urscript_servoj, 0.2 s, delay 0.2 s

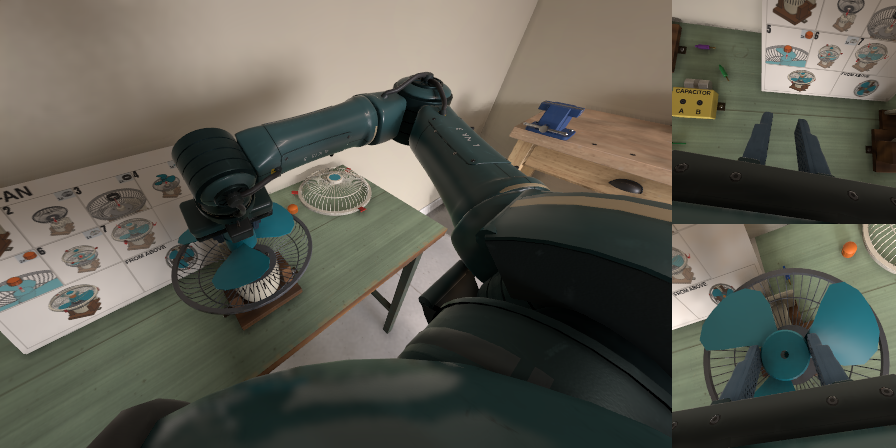R joints 98 34 -91 125 -114 93 95, 441 -96 210, 52 -5 -85, -9 -100 0, 53. L joints 77 69 -56 119 -105 86 38, 483 296 267, 54 -8 -84, -14 -99 0, 27. Torso joints 373. Base. Head -38 43. Camera 93 -51 506, 57 -45 -69, -62 -78 0
servoj([1.7133, 0.5954, -1.5813, 2.1749, -1.9861, 1.6152, 1.6542]) # right
rq_move(132) # right
servoj([1.3361, 1.2017, -0.9717, 2.0758, -1.8310, 1.4950, 0.6696]) # left
rq_move(193) # left
set_torso([0.373])
set_base([0.000, 0.000, 0.0000])
set_head([-0.6717, 0.7576])

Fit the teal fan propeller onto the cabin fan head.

servoj([1.6530, 0.5932, -1.6299, 2.1793, -2.0753, 1.5835, 1.6802]) # right
rq_move(164) # right
servoj([1.3359, 1.2005, -0.9722, 2.0742, -1.8315, 1.4949, 0.6689]) # left
set_base([0.000, 0.000, 0.0001])
set_head([-0.6688, 0.7563])
